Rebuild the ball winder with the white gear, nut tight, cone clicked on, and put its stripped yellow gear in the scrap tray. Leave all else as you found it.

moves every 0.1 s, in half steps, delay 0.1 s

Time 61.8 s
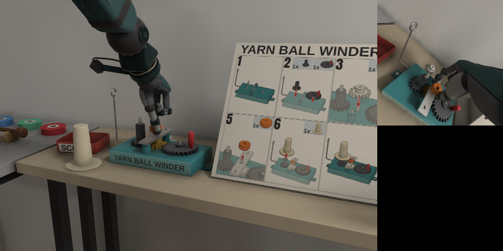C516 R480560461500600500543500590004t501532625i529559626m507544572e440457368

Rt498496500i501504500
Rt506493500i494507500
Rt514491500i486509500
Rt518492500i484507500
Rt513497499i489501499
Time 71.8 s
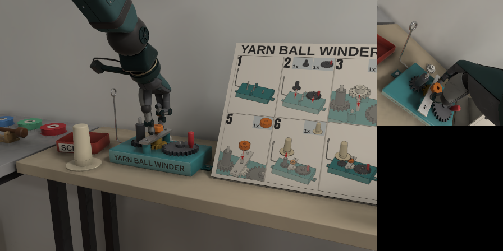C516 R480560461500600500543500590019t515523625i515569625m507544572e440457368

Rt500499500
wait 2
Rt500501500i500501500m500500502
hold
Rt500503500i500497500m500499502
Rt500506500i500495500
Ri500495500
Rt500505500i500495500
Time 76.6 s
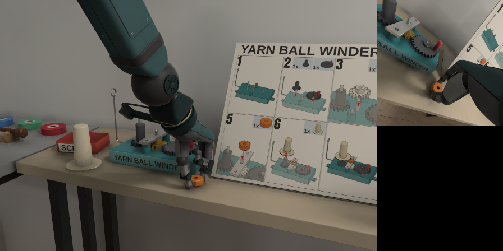C516 R502577425500600500566500575014t515526624i515566625m507545563e450456360

R500500500t500496500i500504500
R500494500t500493500i500507500m500499504
R500486500t500495500m500499507
R500476500m500499507
R499464502m499500506
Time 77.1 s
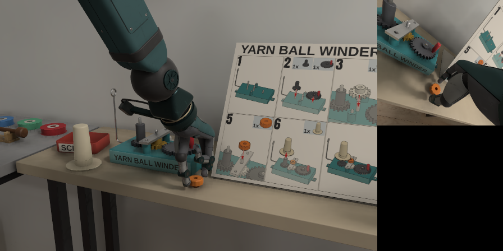C516 R502574425500600500566500575024t515519625i515574625m507543569e449455359

R496454507m499500504
R486448523500494500500
R473446542500490500500
R464452558500486500500m500500501
R456460568500484500500
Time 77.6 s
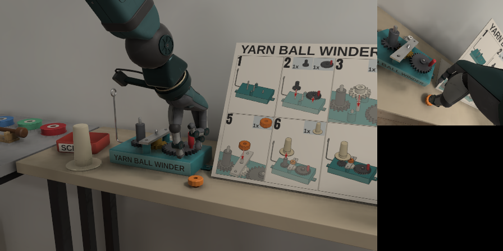C516 R498561431500600500562500578025t515519624i515574626m506543573e443451355

R452468575500484500500
R449474578500484500500
R449484576500484500500
R453490571500486500500
R460498563500488500500
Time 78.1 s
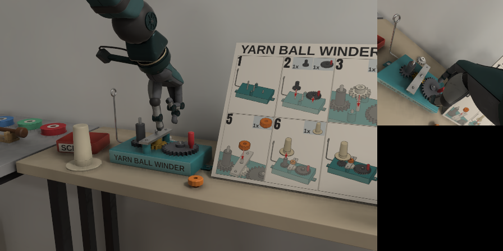C516 R486553450500600500550500587025t515519624i515574626m506543574e439452359

R466506552502490501500
R475512536502494501500
R483516520
R492512510500498500500
R497508503
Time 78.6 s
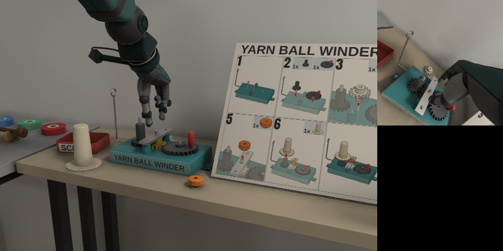C516 R480555460500600500544500590025t515519624i515574626m506543574e438455366

hold
hold
hold
Rt500494501i500509500m500502505
Rt499476500i501528496m499512524
Rt498460493i502542489m498546540
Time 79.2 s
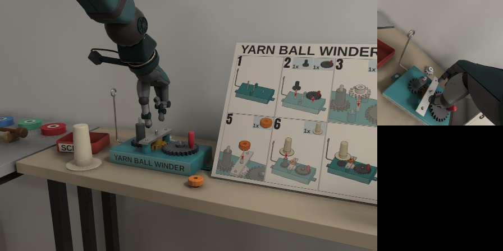C516 R480555461500600500544500590032t515515625i515580626m506544578e438456366

Rt500456483i505539485m498577528
Rt501468482i504528485m499573507
Ri503514491
hold
hold
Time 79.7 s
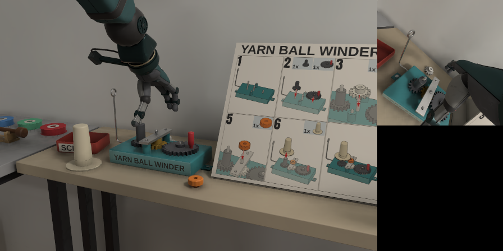C516 R480555461500600500544500590096t515465608i520628608m504626610e438456366

R500512500t500504504i501494505m500494505
R500522500t500512510i501488510m500488510
R500526500i500488509m500488509
R500526500501500498500t500510506i500495504m500495504
R500528500t500502502m501500500
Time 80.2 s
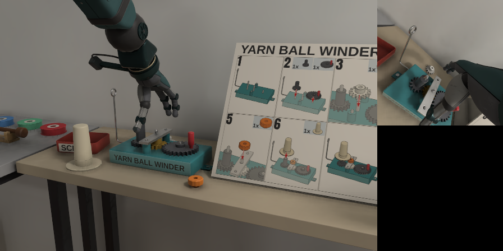C516 R480559461500600500544500590096t515473615i521619616m504620617e439457368

R500528500t500497497i500498501m500499500
R500526500t500497498i500497502m500497502
R498524499500500500500t501500500
R500520500t500503502
R500516500i500498501
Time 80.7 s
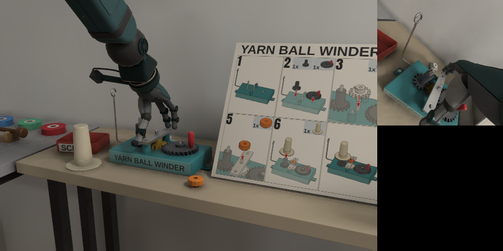C516 R479566461500600500543500590096t515475616i521616618m504616620e441459371

Rt500505502i500496502m500498501
Rt500501501i500501500m500501500
Ri500502499m500501500
Ri500502499
hold
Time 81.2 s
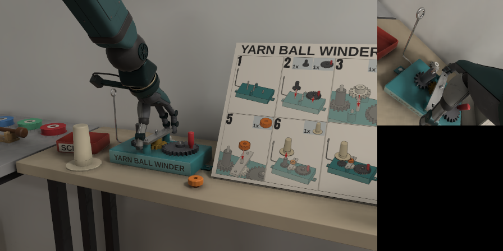C516 R479567461500600501543499590096t515478618i521615619m504616620e441460371

hold
Rt500505502i500494503m500494503
hold
Rt500504502i500495503m500494503
Ri500499501m500496502
Ri500501499
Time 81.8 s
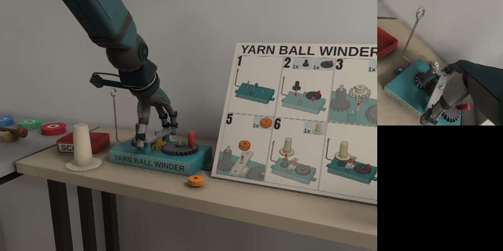C516 R480567461500600501543499590096t515482620i521611621m504610623e441460371

Ri500498501m500501500
Rt500504501i500495502m500499500
Rt500509502i500492503m500498500
Rt500509502i500491503m500497500
Rt500508502i500491503m500496501
Ri500490503
